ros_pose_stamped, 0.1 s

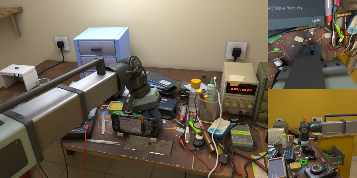R 325 700 23, 39 -1 -92, 92 -2 39, 16. Camera 464 88 512, -29 83 -49, 95 29 -6
pose: {position: {x: 0.3248, y: 0.6996, z: 0.0227}, orientation: {x: 0.701, y: 0.685, z: 0.138, w: 0.140}}
gripper: {position: 0.0159}

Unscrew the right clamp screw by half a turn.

pose: {position: {x: 0.3248, y: 0.6994, z: 0.0223}, orientation: {x: 0.701, y: 0.686, z: 0.137, w: 0.140}}
gripper: {position: 0.0126}
